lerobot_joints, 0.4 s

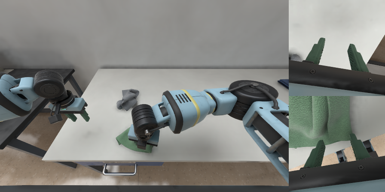R joints 109 14 -99 116 -101 83 116, 347 1 850, -1 0 -100, -22 -98 0, 54. L joints 110 63 -87 118 87 -89 55, 439 299 914, 0 -1 -100, 0 100 -1, 51. Torso joints 412. Base. Head 0 46. Camera 192 -1 1320, 70 0 -72, 0 -100 0
{"right_j1.pos": 109.2, "right_j2.pos": 13.6, "right_j3.pos": -99.2, "right_j4.pos": 115.7, "right_j5.pos": -100.5, "right_j6.pos": 83.1, "right_j7.pos": 115.8, "right_grip.pos": 49, "left_j1.pos": 110.3, "left_j2.pos": 63.1, "left_j3.pos": -87.1, "left_j4.pos": 118.3, "left_j5.pos": 86.7, "left_j6.pos": -88.9, "left_j7.pos": 55.2, "left_grip.pos": 46, "t1.pos": 411.9, "forward.pos": 0.0, "left.pos": 0.0, "turn_left.pos": 0.0, "pan.pos": 0.0, "tilt.pos": 45.7}

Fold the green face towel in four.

{"right_j1.pos": 108.5, "right_j2.pos": 13.5, "right_j3.pos": -100.4, "right_j4.pos": 115.2, "right_j5.pos": -101.7, "right_j6.pos": 82.0, "right_j7.pos": 115.6, "right_grip.pos": 49, "left_j1.pos": 110.4, "left_j2.pos": 63.1, "left_j3.pos": -87.1, "left_j4.pos": 118.4, "left_j5.pos": 86.7, "left_j6.pos": -89.0, "left_j7.pos": 55.2, "left_grip.pos": 46, "t1.pos": 411.2, "forward.pos": 0.1, "left.pos": -0.1, "turn_left.pos": 0.0, "pan.pos": 0.1, "tilt.pos": 45.8}
